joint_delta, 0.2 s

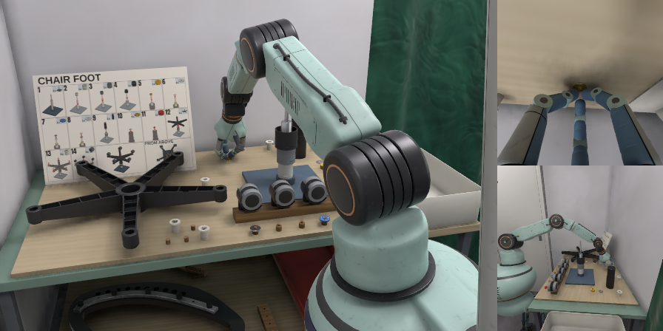R joints 84 61 61 16 31 -69, 42 -763 30, 4 -43 -90, 91 -36 21, 7, tips 0 -11 147, 10 6 146, -10 6 147. Torso joints 216. Base. Camera 294 576 581, -21 -89 -40, -97 24 -2

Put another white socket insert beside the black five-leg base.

R500481543511480488503t500495502i500500500m500500500 B500500500
